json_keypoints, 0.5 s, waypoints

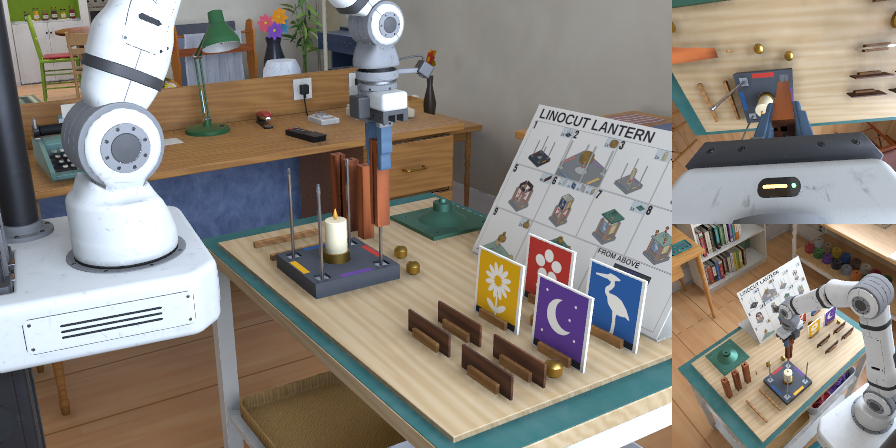R 492 80 1041, 1 0 -100, 11 -99 0, 24. Base. Camera -30 -1060 1368, 34 88 -33, 93 -37 -3
{"arm": {"points": [490.8, 79.4, 1161.4, 489.5, 101.2, 1041.4, 494.3, 58.0, 1041.4]}, "base": [0.0, 0.0, 0.000]}

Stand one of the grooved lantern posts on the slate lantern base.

{"arm": {"points": [491.2, 79.4, 1089.7, 490.6, 96.0, 969.7, 494.2, 63.2, 969.6]}}
